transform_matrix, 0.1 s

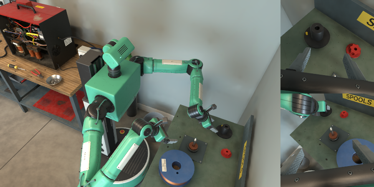R 477 -158 309, 47 63 -62, 74 -66 -10, 110. L 684 127 142, 61 35 -71, 48 -88 -1, 73. Base. Camera 623 -787 1204, -32 64 -70, 89 45 0
right matrix: 0.474 0.743 0.472 0.477 0.410 -0.661 0.629 -0.158 0.779 -0.105 -0.618 0.309; gripper: 0.110
left matrix: 0.627 0.483 0.611 0.684 0.337 -0.876 0.346 0.127 0.702 -0.011 -0.712 0.142; gripper: 0.073
base: 0.000 0.000 0.000

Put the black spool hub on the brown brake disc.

right matrix: 0.473 0.743 0.473 0.476 0.411 -0.661 0.628 -0.158 0.779 -0.103 -0.618 0.309
left matrix: 0.597 0.543 0.590 0.708 0.376 -0.840 0.391 0.167 0.708 -0.011 -0.706 0.117
